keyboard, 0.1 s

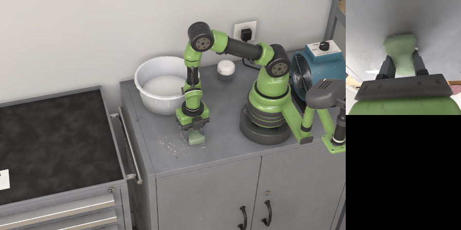R 48 1332 1255, 0 100 0, 92 0 39, 41. Camera 1347, -1 71 71, 100 1 0

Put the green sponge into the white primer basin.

> a21 r1 s10 x1
